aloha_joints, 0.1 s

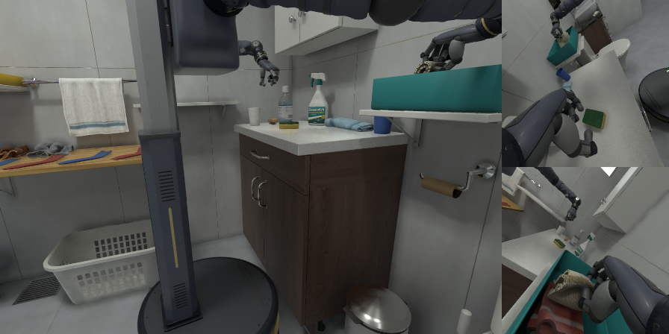R joints 62 47 -44 46 124 -94 -88, 592 -348 1059, 6 46 -89, 11 88 46, 0, tips 17 37 105, 18 58 108, 6 45 62, -10 43 56, -22 42 51. L joints 96 81 -99 108 120 -64 -57, 439 324 1063, 1 0 -100, -25 97 0, 24, tips 17 -20 106, 16 -75 108, 6 -43 74, -10 -40 66, -22 -39 59. Torso joints 771. Base. Camera -162 -812 1000, 38 89 -26, 91 -41 -3
[1.681, 1.420, -1.734, 1.878, 2.102, -1.111, -1.000, 0.25, 0.017, -0.020, 0.106, 0.016, -0.075, 0.108, 0.006, -0.043, 0.074, -0.010, -0.040, 0.066, -0.022, -0.039, 0.059, 1.080, 0.828, -0.761, 0.803, 2.167, -1.649, -1.535, 0.00, 0.017, 0.037, 0.105, 0.018, 0.058, 0.108, 0.006, 0.045, 0.062, -0.010, 0.043, 0.056, -0.022, 0.042, 0.051, 0.771, 0.000, 0.000, 0.000]

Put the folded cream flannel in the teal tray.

[1.681, 1.420, -1.734, 1.878, 2.102, -1.111, -1.000, 0.26, 0.017, -0.020, 0.107, 0.016, -0.075, 0.108, 0.006, -0.043, 0.075, -0.010, -0.040, 0.066, -0.021, -0.039, 0.059, 1.084, 0.831, -0.772, 0.784, 2.142, -1.656, -1.557, 0.00, 0.019, 0.046, 0.100, 0.020, 0.048, 0.102, 0.006, 0.045, 0.062, -0.011, 0.043, 0.056, -0.021, 0.041, 0.051, 0.771, 0.000, 0.000, 0.000]
